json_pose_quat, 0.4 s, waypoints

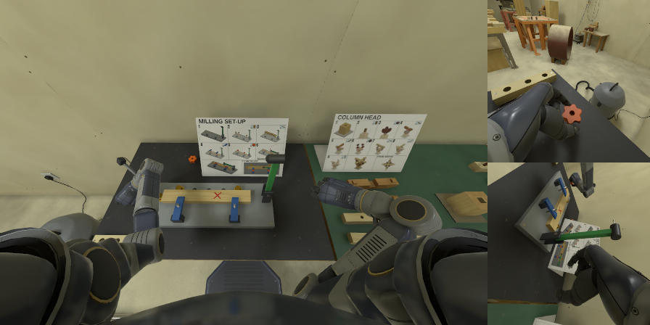R 343 -270 202, 56 -15 -82, 26 96 0, 36, tips 15 11 124, 15 82 126, 6 43 74, -10 40 66, -21 39 59. L 411 542 24, 24 59 -77, 93 -38 1, 22, tips 15 -20 125, 15 -69 125, 7 -45 63, -10 -43 56, -22 -42 51. Base. Head 0 54. Camera 106 1 715, 58 0 -81, 0 -100 0
{"right": {"position": [0.343, -0.270, 0.202], "rotation": [0.299, 0.127, 0.945, -0.040], "gripper": 0.036, "thumb": [0.015, 0.011, 0.124], "index": [0.015, 0.082, 0.126], "middle": [0.006, 0.043, 0.074], "ring": [-0.010, 0.040, 0.066], "little": [-0.021, 0.039, 0.059]}, "left": {"position": [0.411, 0.542, 0.024], "rotation": [0.187, -0.779, -0.527, -0.283], "gripper": 0.022, "thumb": [0.015, -0.020, 0.125], "index": [0.015, -0.069, 0.125], "middle": [0.007, -0.045, 0.063], "ring": [-0.010, -0.043, 0.056], "little": [-0.022, -0.042, 0.051]}, "base": [0.000, 0.000, 0.000], "head": [-0.001, 0.950]}

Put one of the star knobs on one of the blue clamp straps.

{"right": {"thumb": [0.016, 0.011, 0.124]}, "left": {"position": [0.401, 0.503, 0.113], "rotation": [0.154, -0.838, -0.426, -0.305], "gripper": 0.007, "thumb": [0.017, -0.036, 0.121], "index": [0.017, -0.054, 0.121], "ring": [-0.010, -0.044, 0.056]}}
